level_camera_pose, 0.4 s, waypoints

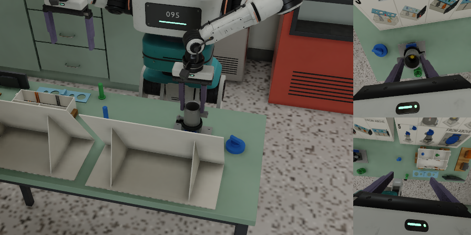R -345 779 1287, 0 100 0, -96 0 29, 128. L 62 959 1165, 2 100 0, -98 1 21, 57. Base. Camera 1085, 0 65 76, 100 -1 0
R414695572500600500404500529128 L515740541502600500402501521057 B500500500

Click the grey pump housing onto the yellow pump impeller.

L515739541500600500402500521072
